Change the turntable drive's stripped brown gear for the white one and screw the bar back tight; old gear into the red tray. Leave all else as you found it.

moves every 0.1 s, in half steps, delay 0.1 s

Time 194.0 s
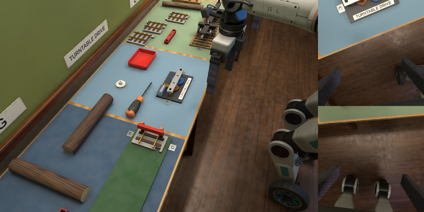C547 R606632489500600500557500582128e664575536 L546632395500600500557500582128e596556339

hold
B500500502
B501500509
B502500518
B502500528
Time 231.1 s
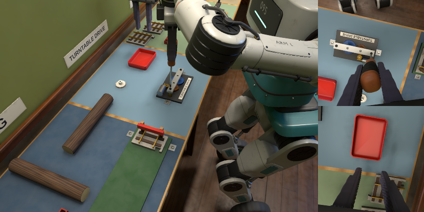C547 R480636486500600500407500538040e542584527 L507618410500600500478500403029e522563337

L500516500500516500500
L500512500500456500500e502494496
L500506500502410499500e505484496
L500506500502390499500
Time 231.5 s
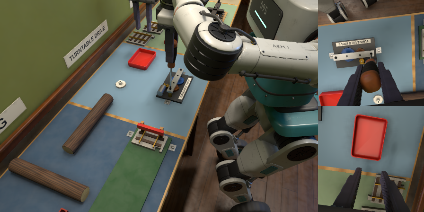C547 R480636486500600500407500538040e542584527 L507620410500600500482500402029e522562337

L501506502500386500500
L501506502500384500500e506482501
L498506501502384499500
L498506501502384499500e506482498
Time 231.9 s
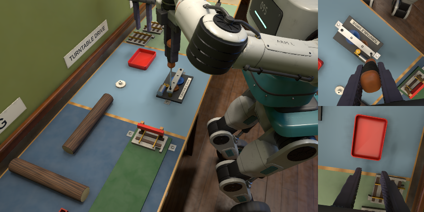C547 R480637486500600500407500538040e542585527 L507620410499600500562500422029e523559336

L498506501502386499500
L501506502502386499500e507478502
L501506502502384499500
L501506502502384499500
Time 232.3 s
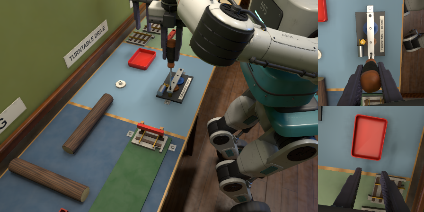C547 R480636486500600500407500538040e542585527 L507620410500600500600500495029e525554337

L500506500502384499500e510476503
L498506501502384499500
L500506500500384500500
L501506502500384500500e512474506
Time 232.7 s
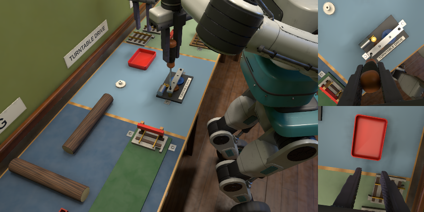C547 R480636486500600500407500538040e542585527 L507620410500600500569500573029e527549337

L500506500502384499500
L500506500502386499500e513472508
L500506500502386499500
L501506502500384500500
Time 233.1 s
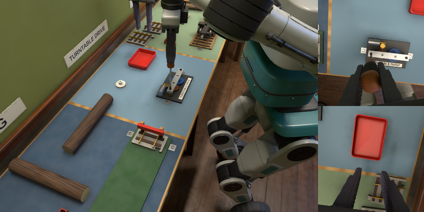C547 R480636486500600500407500538040e542585527 L507620409500600500491500600029e530543339

L501506502500384500500e517470512
L501506502500384500500
L500506500502392499500e520470513
L500506500502432499500
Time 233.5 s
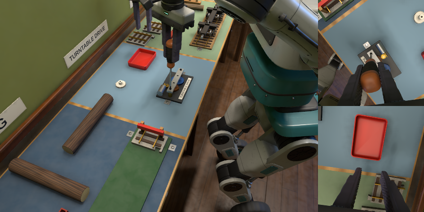C547 R480636486500600500407500538040e542585527 L507620410500600500419500559029e534536341

L500506500500474500500
L501506502
hold
L500504500
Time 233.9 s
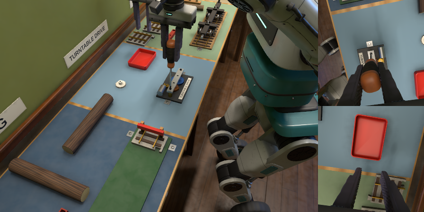C547 R480636486500600500407500538040e542585527 L507620410500600500409500541029e534535342

L500494500502502499500
L500484500502512499500
L500484500500548500500
L500494500500586500500
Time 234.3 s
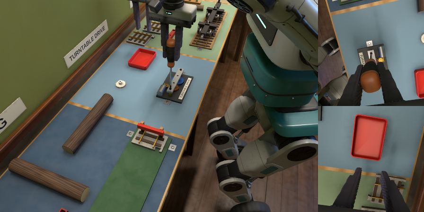C547 R480636486500600500407500538040e542585527 L507618410500600500413500549029e534536341

L500502500500604500500e482528489
L498500501500610500500
L500500500500612500500e484528492
L500500500500612500500
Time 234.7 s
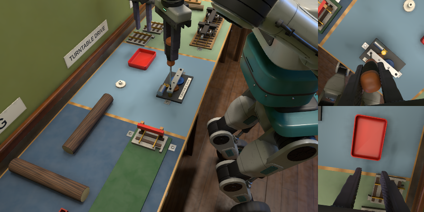C547 R480636486500600500407500538040e542585527 L507618410500600500474500596029e530543338

L500500500500614500500e485528494
L500500500500614500500
L500500500500612500500e488524497
L500502500500612500500
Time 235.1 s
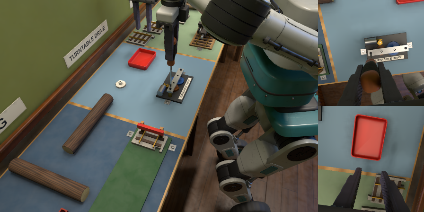C547 R480636486500600500407500538040e542584527 L507618410501600500556499583029e527549337

L498500501500614500500e490522497
L500500500500614500500
L501500502500612500500
L500502500501612502500e493520498
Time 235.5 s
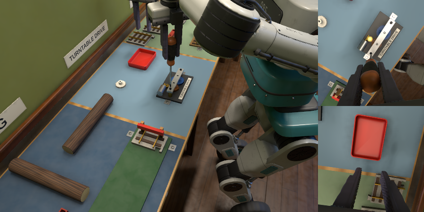C547 R480636486500600500407500538040e542584527 L507618410501600500599499512029e524554337

L500500500501614502500
L501500502501614502500
L500500500498614501500e494518502
L500500500498614501500
